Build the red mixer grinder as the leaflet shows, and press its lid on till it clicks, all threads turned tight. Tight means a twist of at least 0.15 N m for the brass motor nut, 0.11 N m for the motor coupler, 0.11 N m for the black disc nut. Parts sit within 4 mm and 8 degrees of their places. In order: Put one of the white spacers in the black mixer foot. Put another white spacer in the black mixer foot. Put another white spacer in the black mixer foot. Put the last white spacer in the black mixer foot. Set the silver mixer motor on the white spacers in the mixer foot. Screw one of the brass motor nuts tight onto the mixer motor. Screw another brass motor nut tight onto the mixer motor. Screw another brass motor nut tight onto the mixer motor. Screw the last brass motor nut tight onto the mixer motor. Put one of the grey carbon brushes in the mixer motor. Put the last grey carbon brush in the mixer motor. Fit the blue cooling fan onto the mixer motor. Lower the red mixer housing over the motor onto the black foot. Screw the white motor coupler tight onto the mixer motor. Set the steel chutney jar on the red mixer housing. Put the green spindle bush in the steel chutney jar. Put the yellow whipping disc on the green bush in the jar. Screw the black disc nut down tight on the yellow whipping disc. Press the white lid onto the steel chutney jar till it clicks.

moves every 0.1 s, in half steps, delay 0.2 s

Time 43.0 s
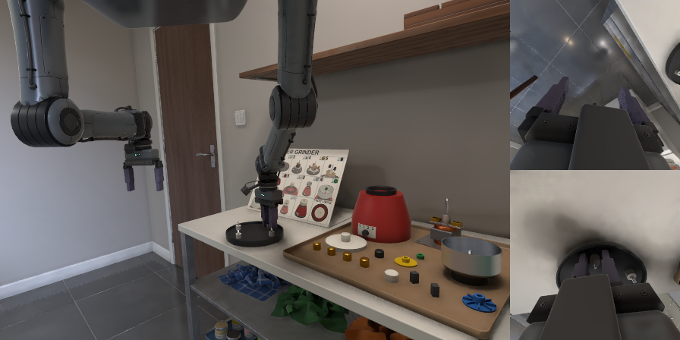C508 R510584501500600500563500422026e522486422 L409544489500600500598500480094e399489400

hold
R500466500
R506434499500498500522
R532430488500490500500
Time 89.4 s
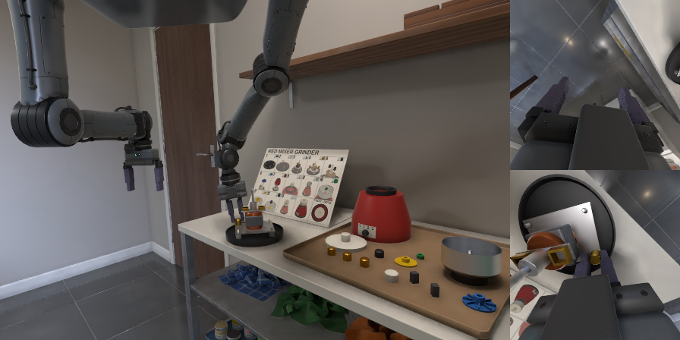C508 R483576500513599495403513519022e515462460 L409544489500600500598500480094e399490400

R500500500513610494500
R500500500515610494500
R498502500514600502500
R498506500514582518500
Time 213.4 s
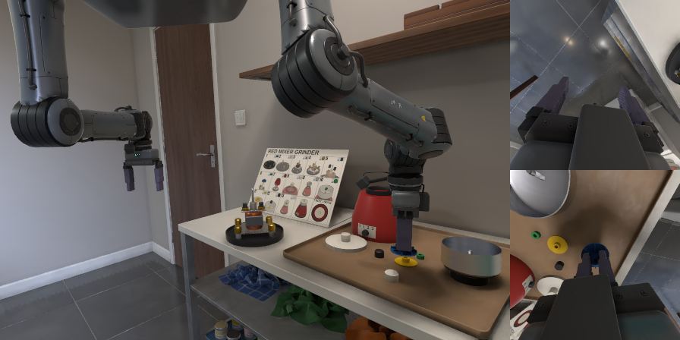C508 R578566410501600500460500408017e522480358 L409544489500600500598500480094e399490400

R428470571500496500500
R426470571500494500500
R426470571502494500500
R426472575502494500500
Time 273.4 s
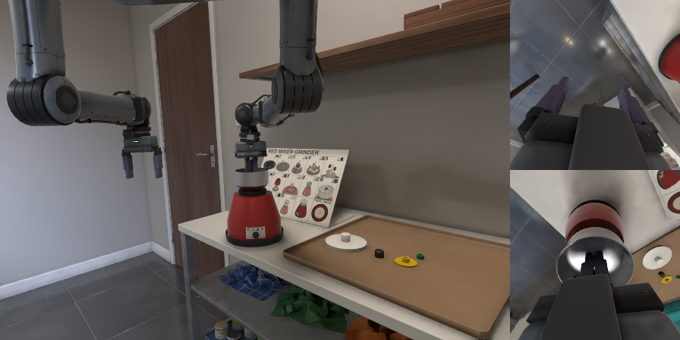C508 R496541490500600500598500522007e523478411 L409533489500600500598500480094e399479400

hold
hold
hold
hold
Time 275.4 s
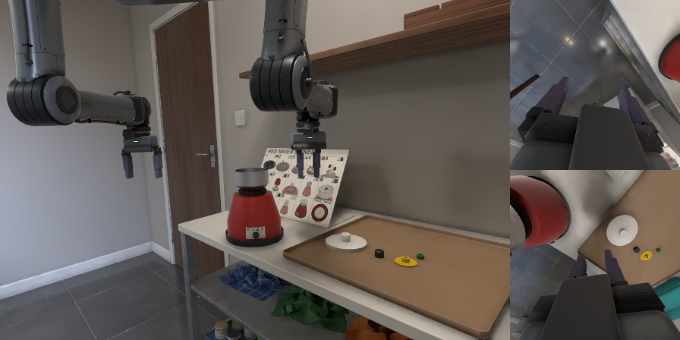C508 R542537468499600500600501501036e513478389 L409533489500600500598500480094e399479400

R582552458500512498500
R584552460500510498500
R586552459500510500500
R584552458500512500500
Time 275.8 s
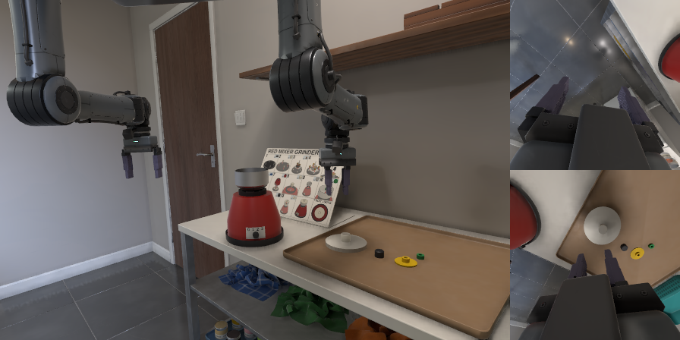C508 R560549459500600500600500492036e522478384 L409533489500600500598500480094e399479400

R582552458500512498500
R584552458500512498500
R586550461500512500500
R584550460500510500500
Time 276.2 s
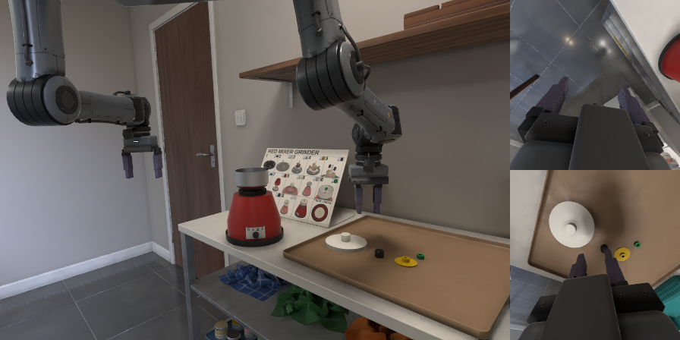C508 R581562448500600500598500482036e537477382 L409533489500600500598500480094e399479400

R584552460502510500500
R580552458500510500500
R565548468500510498500
R545540480
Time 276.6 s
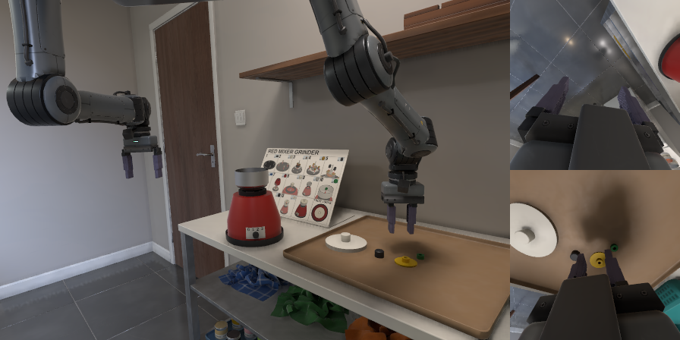C508 R600574439499600500597501475036e549474385 L409533489500600500598500480094e399479400

R520524488500502500500
hold
hold
hold
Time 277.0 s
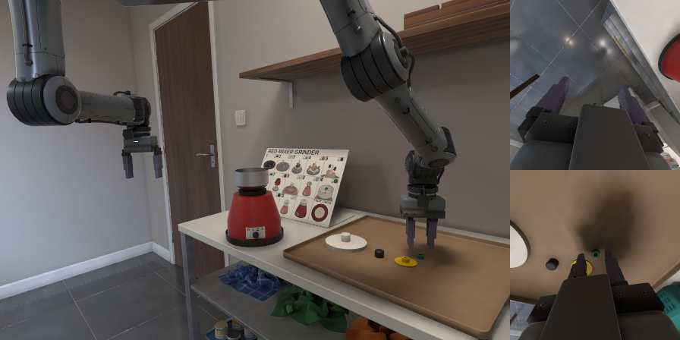C508 R606579437500600500596501472036e555473388 L409533489500600500598500480094e399479400

hold
R500500500
R500516500500500500496
R500542500
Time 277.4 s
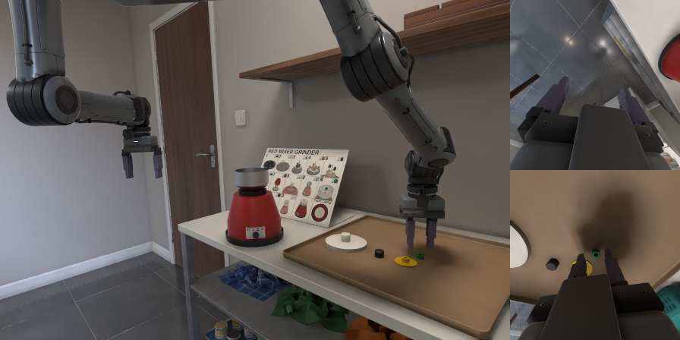C508 R605579437500600500596500472036e554473388 L409533489500600500598500480094e399479400

R500544500
R502522502
R502504500
hold
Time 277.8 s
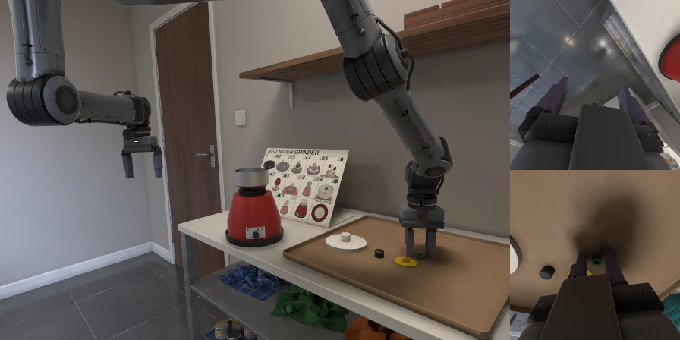C508 R605586437500600500596501472032e557473392 L409533490500600500598500480094e399479400

R498500500500500500482
hold
hold
hold
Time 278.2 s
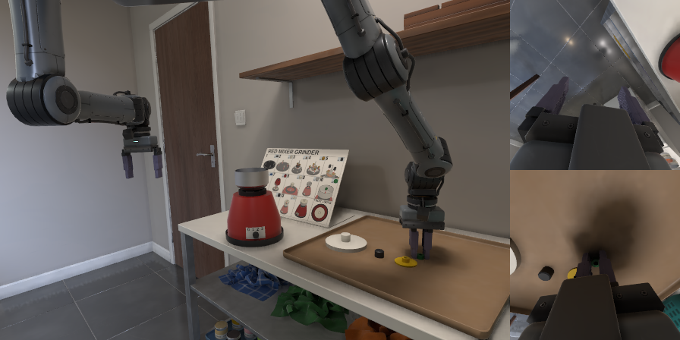C508 R606587437500600500596500472017e557472392 L409533489500600500598500480094e399479400

R500500500500500500496
hold
hold
Re490504501
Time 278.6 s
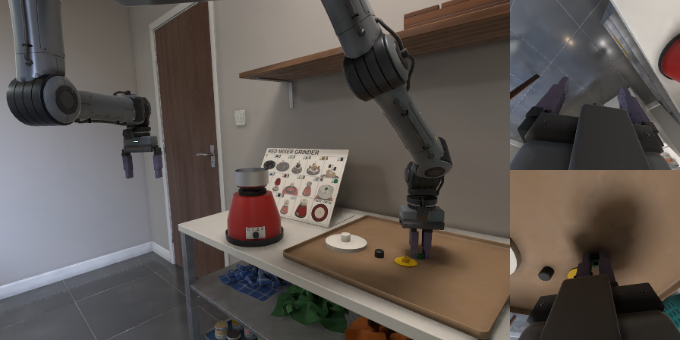C508 R606587437500600500596500472017e557472392 L409533489500600500598500480094e399479400

Re475510507
Re464514512
Re460514515
Re461512519
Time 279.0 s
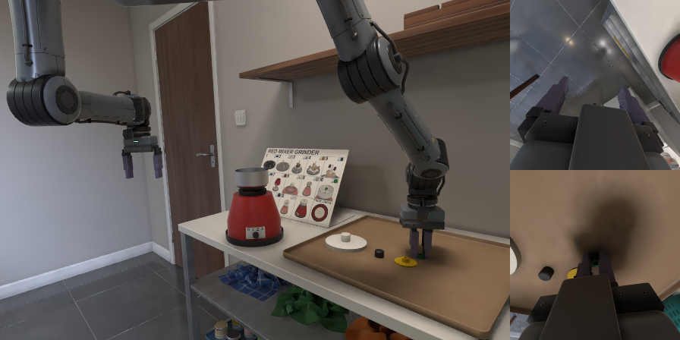C508 R606587437499600500596501472017e555474393 L409533489500600500598500480094e399479400

Re465510524
Re466508526
R500496500e471508520
R500484500e475506507
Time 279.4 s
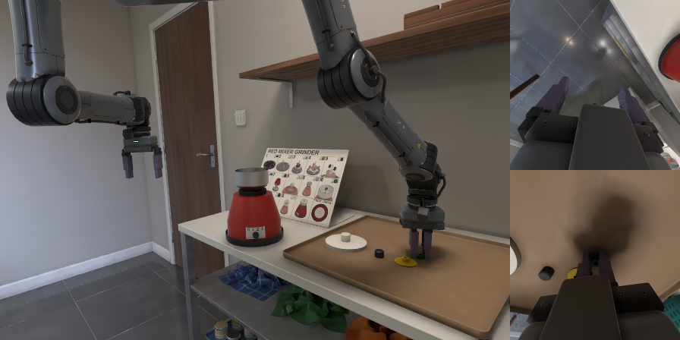C508 R606587437499600501596501472017e547476398 L409533489500600500598500480094e399479400

R495472505
R480456528500490500500
R461446551500482500500
R447446566500478500500
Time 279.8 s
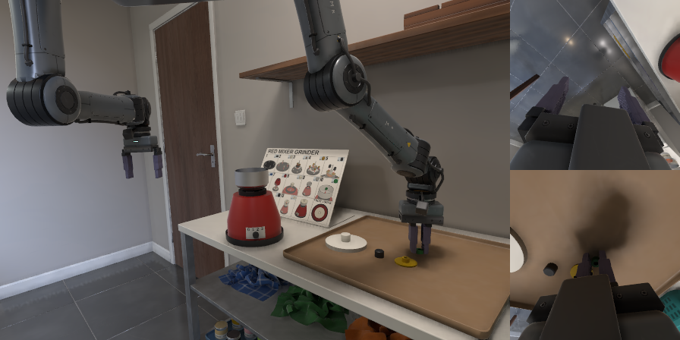C508 R605582438500600500596500473017e540478399 L409533489500600500598500480094e399479400

R440448571500474500500
R439450569500474500500
R437450569500474500500
R433450566500472502500
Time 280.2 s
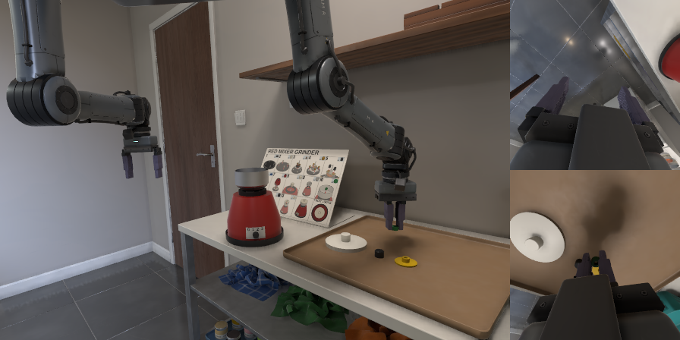C508 R591568454500600500600500493017e530479397 L409533489500600500598500480094e399479400

R432452562500472502500
R430452560500472500500
R426450555500472500500
R425450553500472500500
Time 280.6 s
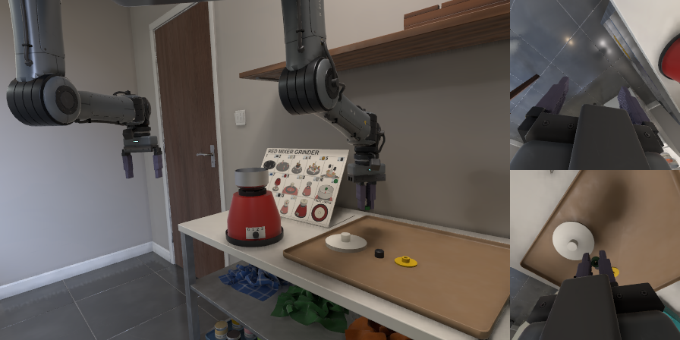C508 R578559466500600500599500511017e527479396 L409533489500600500598500480094e399479400

R423450551500472502500
R419450546500472502500
R416450542500472500500
R417450538500472500500
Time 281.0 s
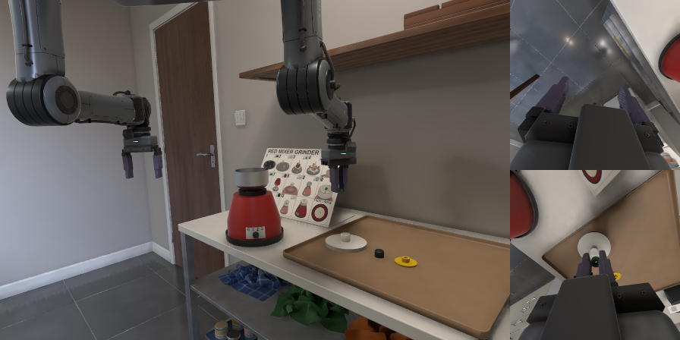C508 R561547478500600500595500532017e525479396 L409533489500600500598500480094e399479400

R415450533500472502500
R413450531500472502500
R410454527500472500500
R406458522500472500500
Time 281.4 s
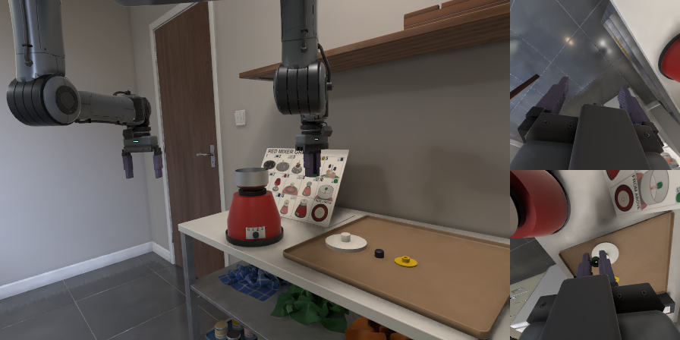C508 R542536486500600500585500552017e523479397 L409533489500600500598500480094e399479400

R403466518500472502500
R399478515500472502500
R398488511500470500500
R397494505500470500500
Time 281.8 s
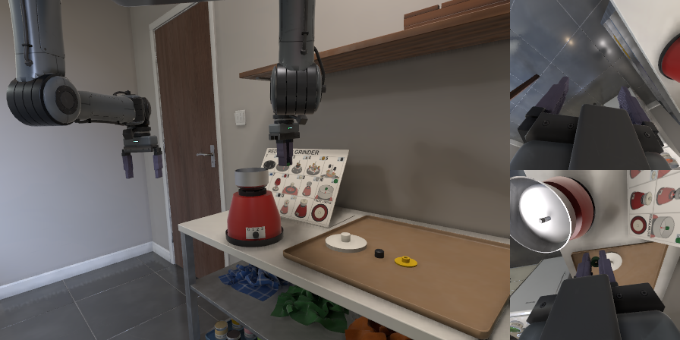C508 R521528490500600500572500569017e521479400 L409533489500600500598500480094e399479400

R403500502500472502500
R423510502500478502500
R447514501500486500500
R476510499
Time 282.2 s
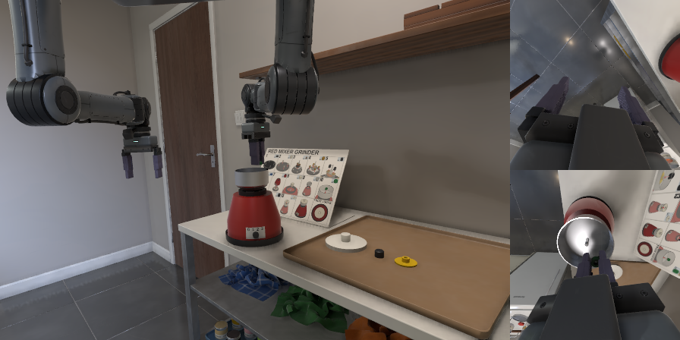C508 R500527491500600500556500583017e519479404 L409533489500600500598500480094e399479400

hold
R500500500500500502500
R500500500
hold
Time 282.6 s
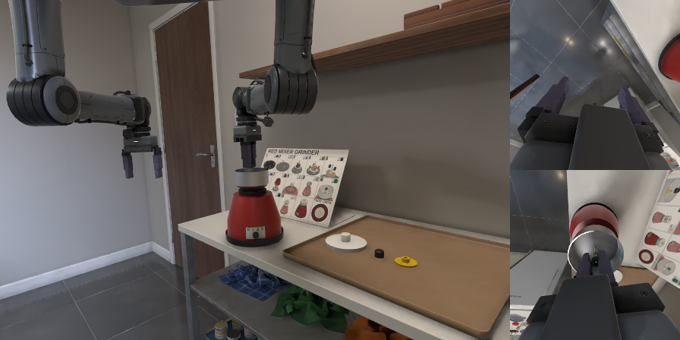C508 R495529491500600500552500585017e519479405 L409533489500600500598500480094e399479400

hold
R502510500
R502520500
R502524500
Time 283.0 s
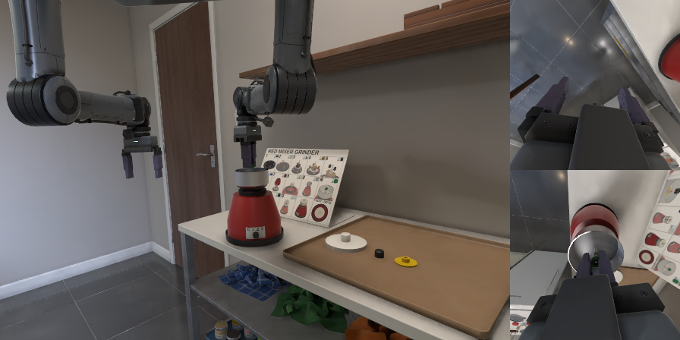C508 R495530491500600500552500585017e519479405 L409533489500600500598500480094e399479400

R500526500
R498530500
R498534500
R500536500
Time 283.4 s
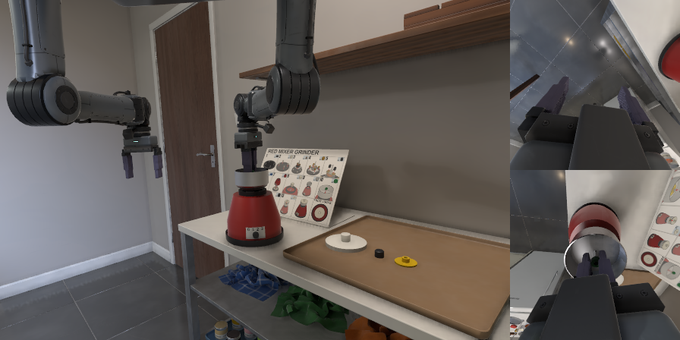C508 R495535491500600500552500585017e520479405 L409533489500600500598500480094e399479400

R502536500
R500522500
R500506500
hold
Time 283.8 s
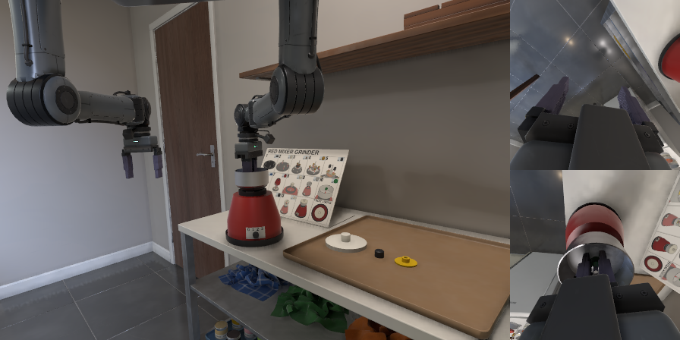C508 R495542491500600500552500585017e522479406 L409533489500600500598500480094e399479400

hold
R500502500500500500510
R500502500500500500509
hold
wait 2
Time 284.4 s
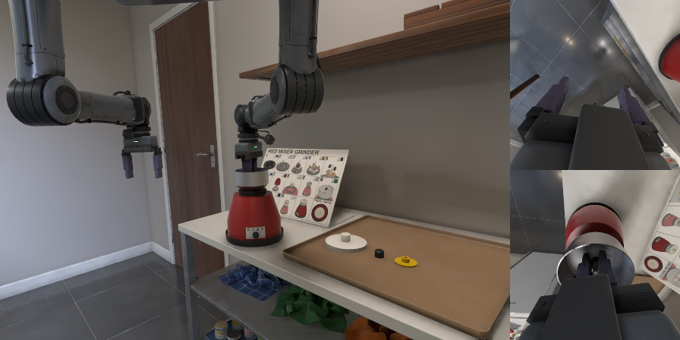C508 R495542492500600500552500585017e523479407 L409533489500600500598500480094e399479400

hold
hold
hold
R500476498
R500450498
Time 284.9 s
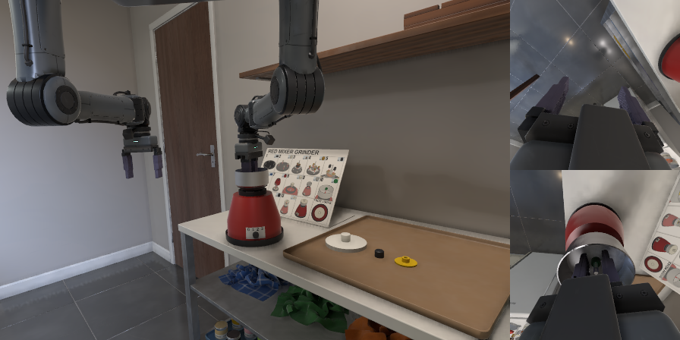C508 R495542492500600500552500585026e523479407 L409533489500600500598500480094e399479400

R498436500
R504436499500502500510
R528452483500506500500
R557474463500512500500
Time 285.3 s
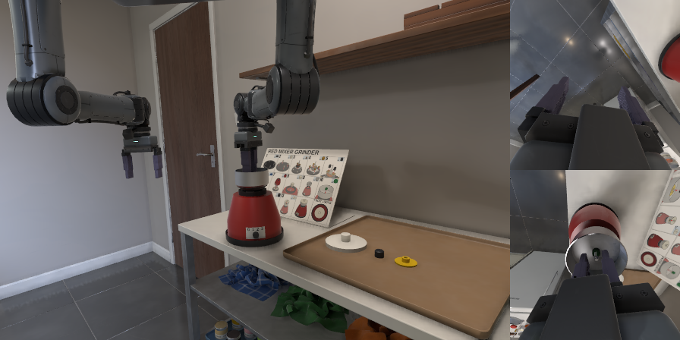C508 R495530491500600500552500585026e519479405 L409533489500600500598500480094e399479400

R579492450500516500500
R586502446500518498500
R586510446498518498500
R586518446498518500500
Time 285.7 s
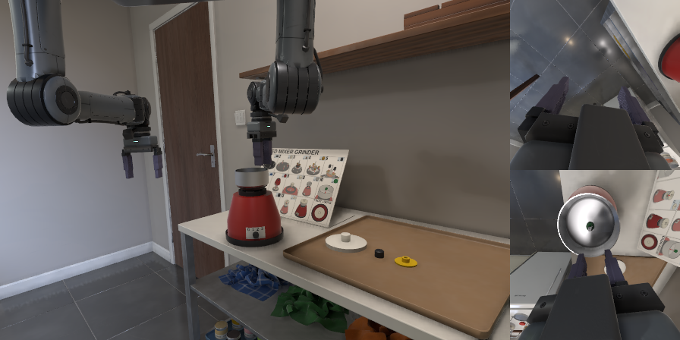C508 R509526483499600501560500580036e519479396 L409533489500600500598500480094e399479400

R583530448500518500500
R579540448500518500500
R577546451500516500500
R577550453500516498500
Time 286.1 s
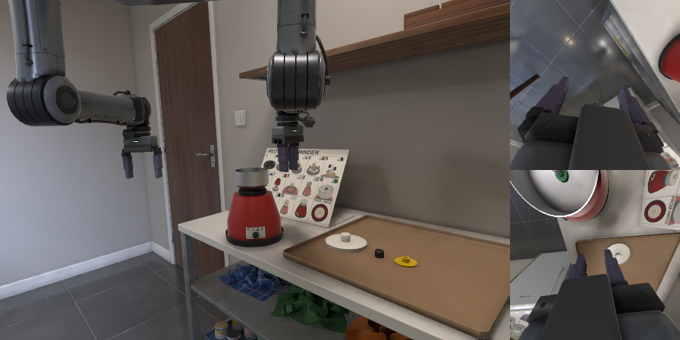C508 R527531471500600500571500571036e519478383 L409533489500600500598500480094e399479400

R577550451500516498500
R577552451500516500500
R575552453500516500500
R575550453500516498500
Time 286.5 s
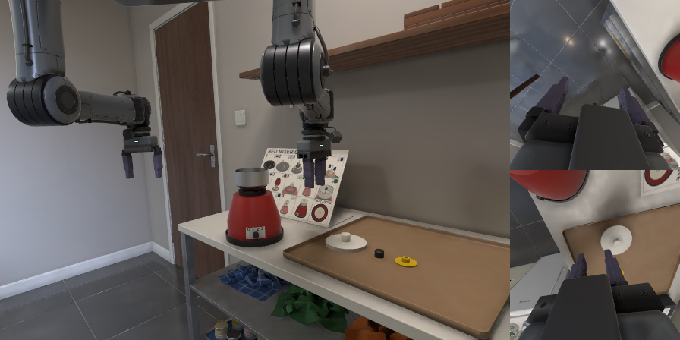C508 R544542460500600500579500561036e517476376 L409533489500600500598500480094e399479400

R575550453500516498500
R577552453500516500500
R577550453500516500500
R575550453500516498500
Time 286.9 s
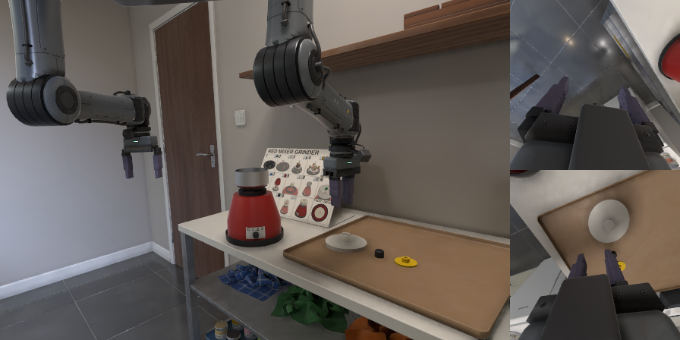C508 R563556449499600500587500550036e515476377 L409533489500600500598500480094e399479400

R577552451500516498500
R577552451500516500500
R575550453500516500500
R572548455500514498500e540504517
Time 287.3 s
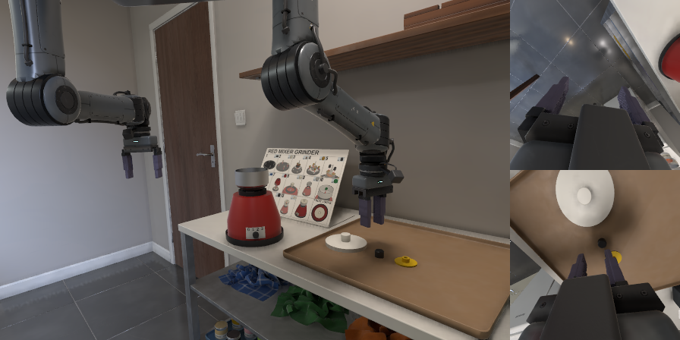C508 R578566439500600500592500540036e519477379 L409533489500600500598500480094e399479400

R557546465498512498500
R537540477498508500500
R518522488500504500500
R505506495
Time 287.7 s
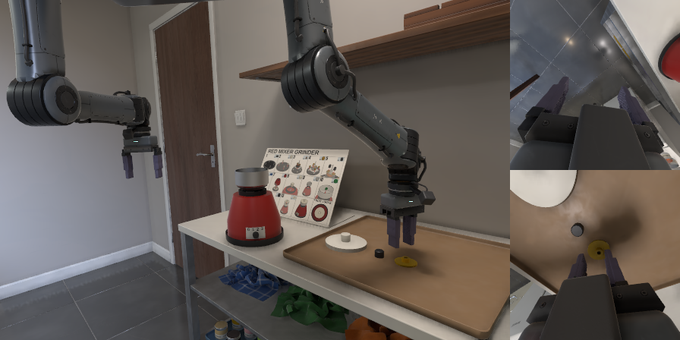C508 R591576431500600500595500531036e528478384 L409533489500600500598500480094e399479400

R498502500
hold
R500502500500500500496
R500518500
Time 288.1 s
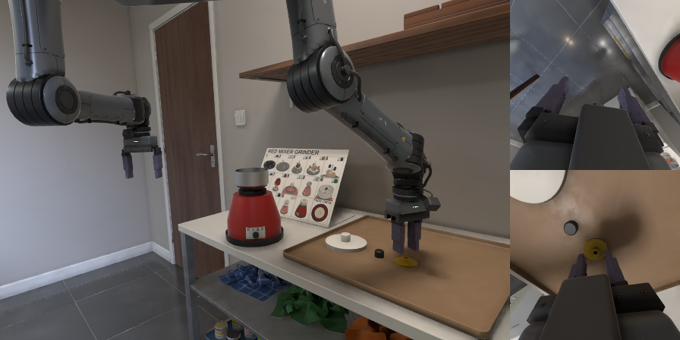C508 R593578430500600500595500530036e530478385 L409533489500600500598500480094e399479400

R500534500
R500534500
R500524500
R500514502
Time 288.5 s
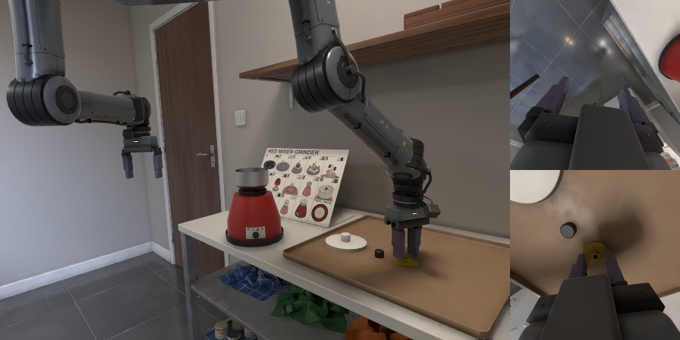C508 R593583430500600500595500530032e533478386 L409533489500600500598500480094e399479400

hold
hold
R500500498500500498482
hold
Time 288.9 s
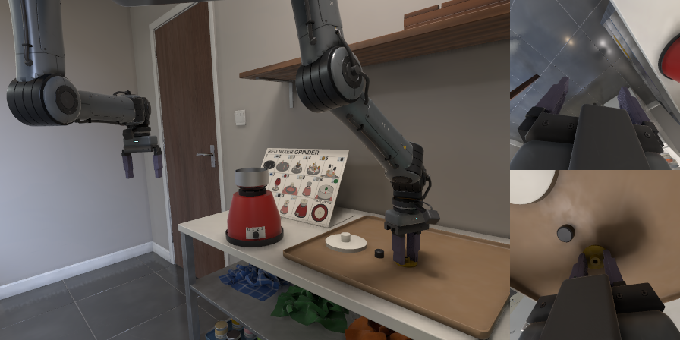C508 R593586430500600500595500530032e535478387 L409533489500600500598500480094e399479400

hold
hold
hold
hold
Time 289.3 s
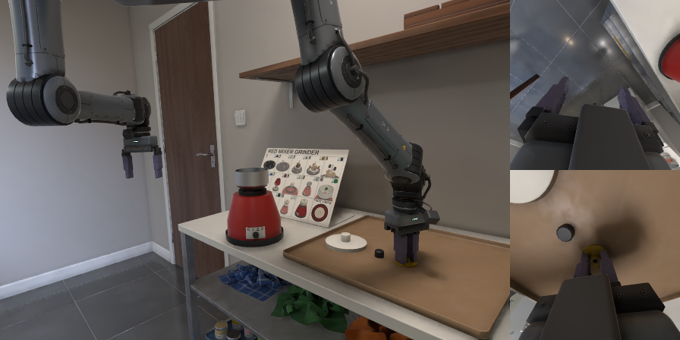C508 R593586430501600500595499530016e534478386 L409533489500600500598500480094e399479400

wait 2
R500472502
R496444503
R474436515500494500500
R448436532500488502500
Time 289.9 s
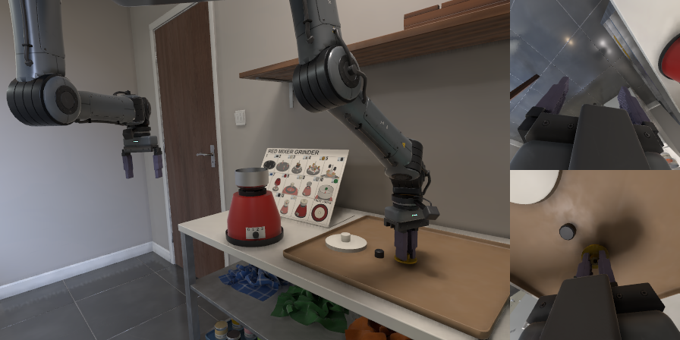C508 R593580430501600500595499530016e531478384 L409533489500600500598500480094e399479400

R428438545500486502500
R423440551500484500500
R419442552500482500500
R417442552500482500500
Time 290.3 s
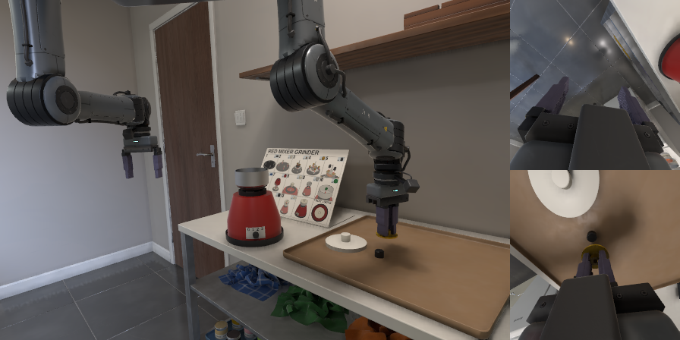C508 R579566439500600500592500540016e520477380 L409533489500600500598500480094e399479400

R417442552500482502500
R419444550500482502500
R421444552500482500500
R421442550500484500500
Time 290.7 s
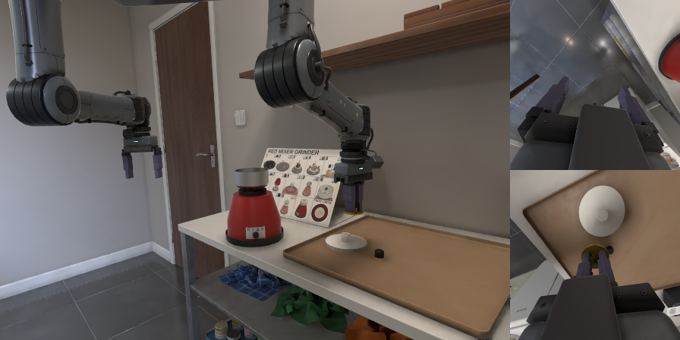C508 R563555449500600500586500550016e516476377 L409533489500600500598500480094e399479400

R421442550500484502500
R419444550500482502500
R419444552500482500500
R421444552500484500500
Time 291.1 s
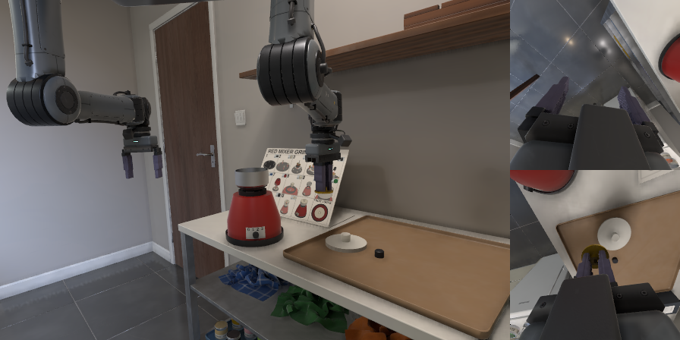C508 R545542460500600500579500561016e516476375 L409533489500600500598500480094e399479400

R418446554500482502500
R416452554500482502500
R412464555500482500500
R410478557500480500500
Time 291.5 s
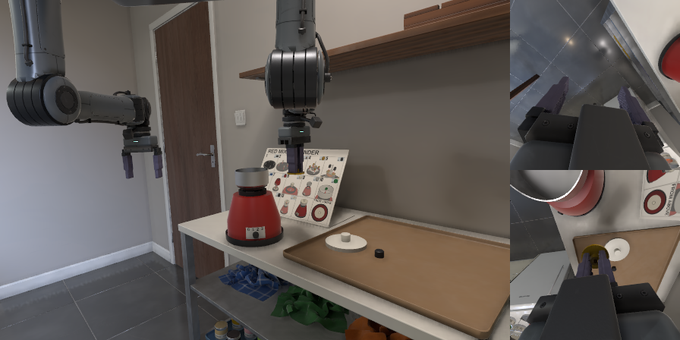C508 R527530471500600500570500571016e518477381 L409533489500600500598500480094e399479400

R408488559500480502500
R410496557500480502500
R423506549500484500500
R441514537500488500500
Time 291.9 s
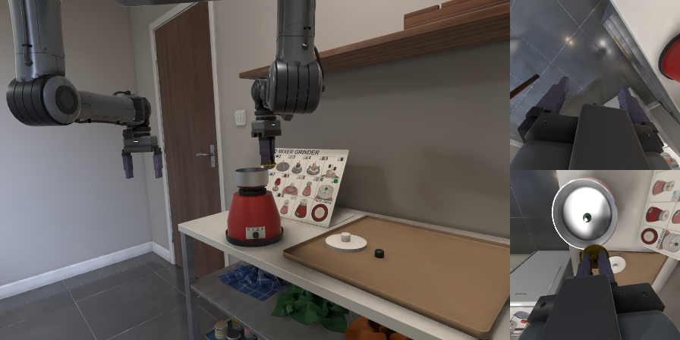C508 R507525484500600500559500581016e519479394 L409533489500600500598500480094e399479400

R467512520502492502500
R489508507
R500504500500500500500
hold
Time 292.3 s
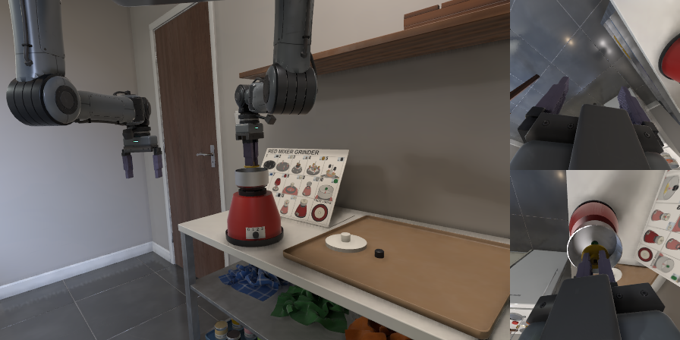C508 R497527491500600500552500586016e519479404 L409533490500600500598500480094e399479400

hold
R500500498
hold
hold
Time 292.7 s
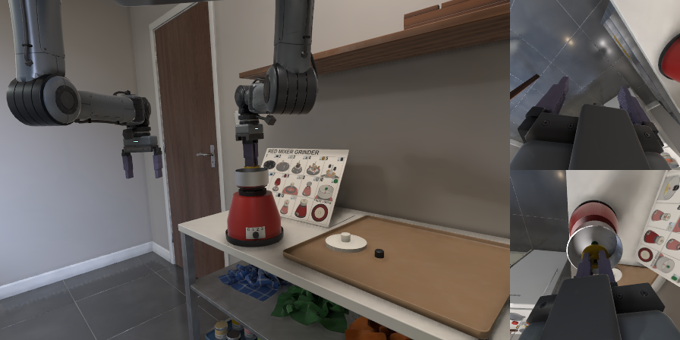C508 R497528491500600500552500585016e519479404 L409533489500600500598500480094e399479400

R500512500
R500522502
R500526500
R500524500
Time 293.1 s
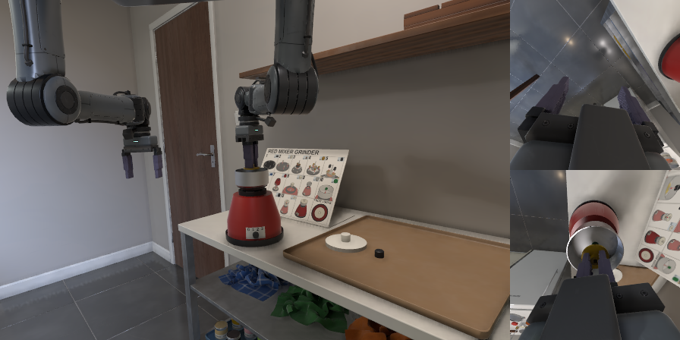C508 R497529491500600500552500585016e519479404 L409533489500600500598500480094e399479400

R500522500
R500518500500500502497
R500510500
R500502500500500500500
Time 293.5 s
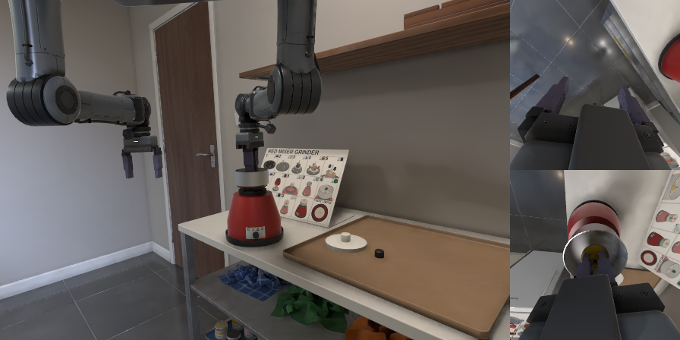C508 R497535491500600500552500585016e521479404 L409533489500600500598500480094e399479400

hold
R500500500
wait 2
R500514500
R500526500
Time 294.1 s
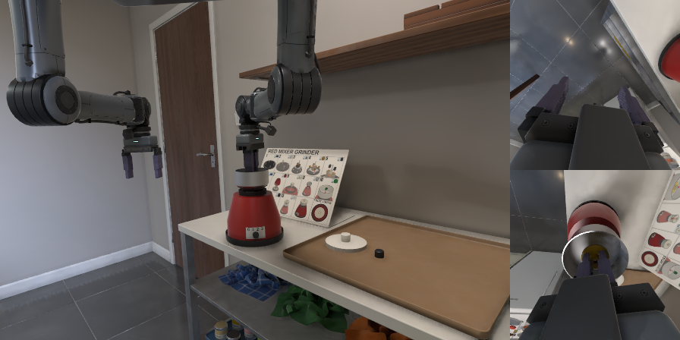C508 R497535491500600500552500585016e521479404 L409533489500600500598500480094e399479400

R500520500
hold
hold
R500502500500500500510
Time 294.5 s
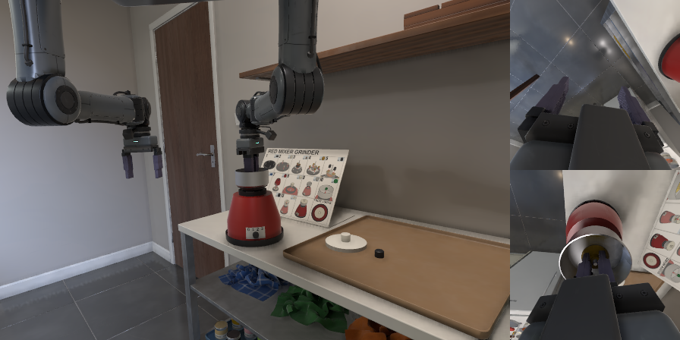C508 R497539491500600500552500585016e522479405 L409533489500600500598500480094e399479400

hold
hold
hold
hold
hold
